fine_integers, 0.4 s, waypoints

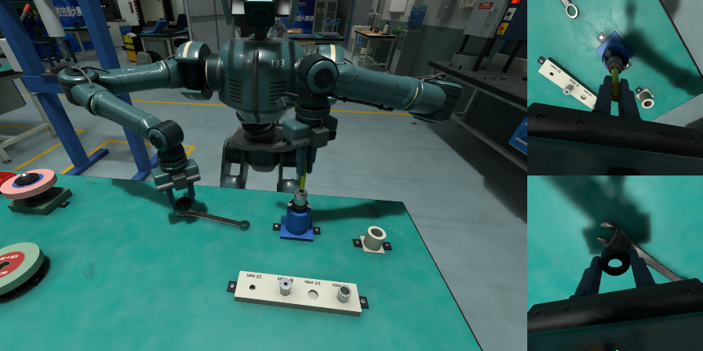R 383 -177 58, 1 1 -100, -61 79 0, 41. L 392 150 209, 0 0 -100, -55 83 0, 11. Base. Camera 864 106 515, -81 -9 -58, -12 99 1
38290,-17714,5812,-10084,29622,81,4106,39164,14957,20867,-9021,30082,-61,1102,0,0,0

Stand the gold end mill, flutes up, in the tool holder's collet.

38276,-17683,5825,-10084,29622,82,2971,39164,14957,20067,-9008,30041,2,32,57,42,-7
